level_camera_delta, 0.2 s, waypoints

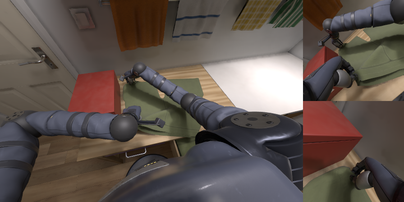R -154 528 520, -7 100 3, -64 -7 77, 0, tips 17 47 121, 19 62 126, 3 58 125, -13 54 122, -27 55 109. L -65 463 204, 0 100 -1, 6 -1 -100, 0, tips 18 -48 121, 16 -61 126, 4 -57 125, -12 -51 122, -27 -53 109. Base. Head -25 55. Camera 724, 0 82 57, 100 0 0

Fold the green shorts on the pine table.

R508482500505502502500t503523487i500477491m501491496r500500500l500500500 L504498500500502500500t502475486i504522491m501510495r500500500l500500500 B500500500
